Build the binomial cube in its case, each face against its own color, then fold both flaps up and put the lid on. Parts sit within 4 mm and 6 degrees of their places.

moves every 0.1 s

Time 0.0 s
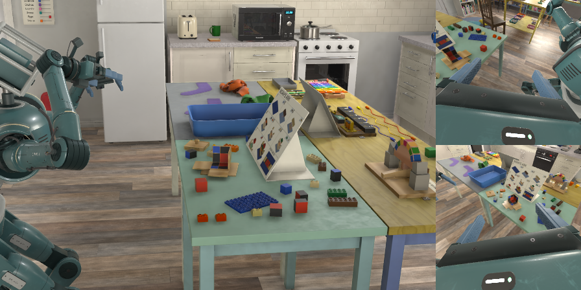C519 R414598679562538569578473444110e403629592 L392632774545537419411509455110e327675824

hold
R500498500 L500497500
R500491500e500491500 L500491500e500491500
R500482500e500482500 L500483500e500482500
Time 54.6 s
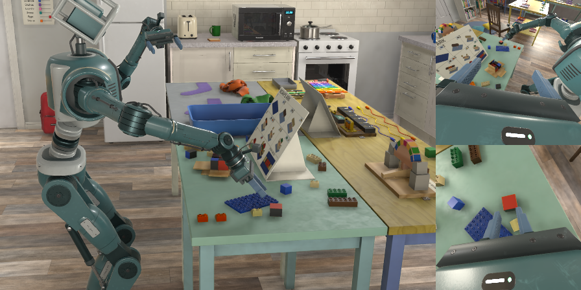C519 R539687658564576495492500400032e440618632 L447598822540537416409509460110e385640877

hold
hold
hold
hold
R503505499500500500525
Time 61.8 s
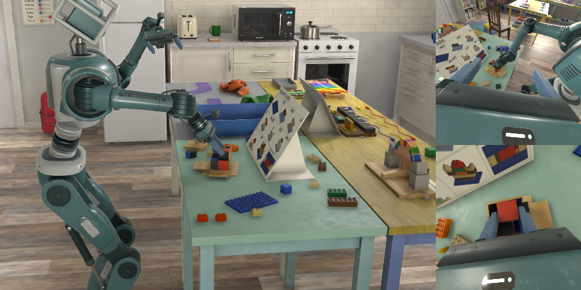C519 R508687756564576493489500401048e470621689 L447598822540537416409509460106e385640877

R500500500 L500500500500500500460
L500500500500500500460
L500500500500500500461
hold
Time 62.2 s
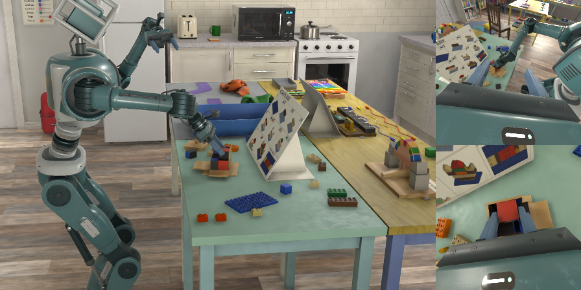C519 R508687756564576493489500401042e470621689 L447598822540537416409509460070e385640877

hold
hold
hold
hold
R499499500 L501501500
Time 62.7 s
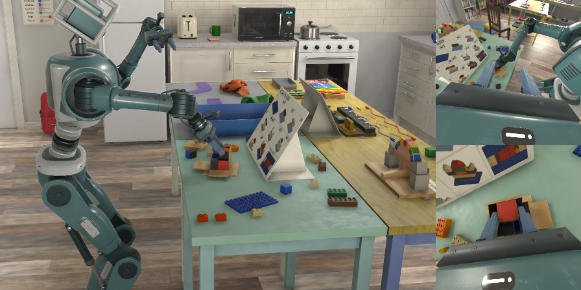C519 R508687756564576493489500401042e470621689 L447598822540537416409509460053e385640877

R495494500 L504504501500498501500
R490488501 L509509502500495502500
R484479500 L517517503501491503500
R481473496500499500500e500484494 L523524504501487504500
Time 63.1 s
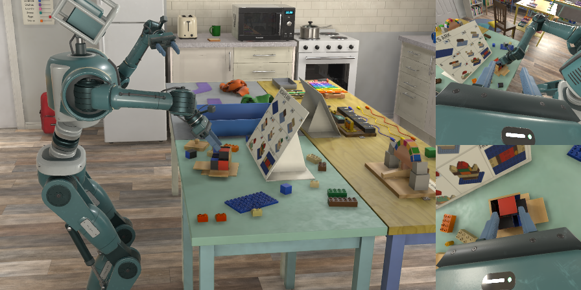C519 R503680756564576493489500401042e470619689 L453603823546539421412507452053e384641877

R489475481500495500500e499481474 L528529505501484505500
R501481465500490500500e493482452 L531531506501483506500
R512487454500487499500e486487438 L533533506501482507500
R517490451500486499500e479489433 L532533506501482506500
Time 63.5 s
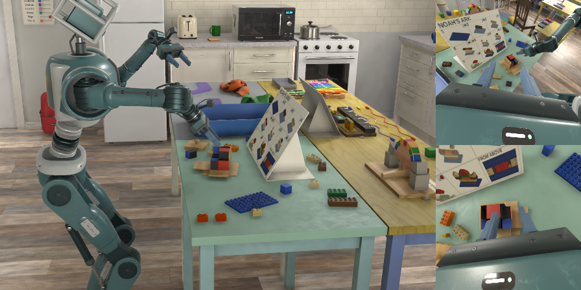C519 R504673741565576502503500400042e467612672 L465617825561545434426500432053e380643876

R518493451500486499500e473493436 L531534507501482506500
R518492451500486499500 L532533507501481506500
R517493451500487499500 L531533506501482506500
R518492450500487499500 L531534507501482506500
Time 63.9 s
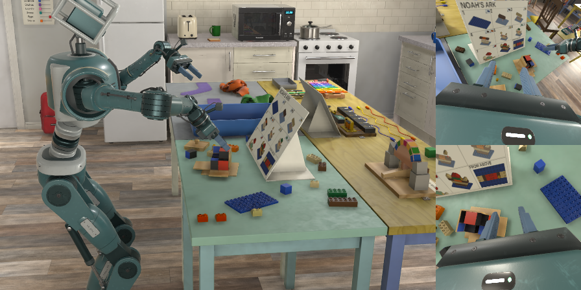C519 R510670724565575514521500402042e455610646 L477629828570551450444496418053e381645875

R517493453500487499500 L531534508501482506500
R515494459500489499500 L531534507501481506500
R511495470500492499500 L530533507501482506500
R508497480499494500500 L530533508501482506500
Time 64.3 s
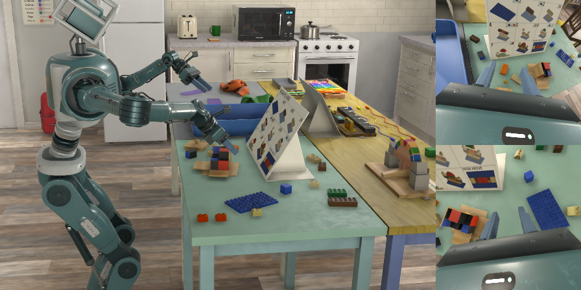C519 R516667705562574525537500407042e441610632 L491645831576559472470493405053e388649872

R504498490 L530533508501482507500
R502499497500499500500 L529533508502482506500
R500500500 L529533508502482506500
L529534507501482506500
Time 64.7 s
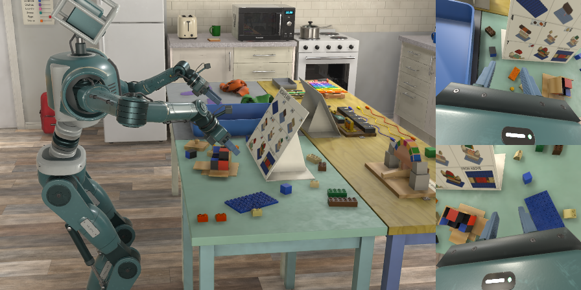C519 R516667704562574526539500408042e439611631 L503659834575566493496494400053e398654865

L529533507501482506500
L528533507501482506500
L528533508501481506500
L528533507501482506500
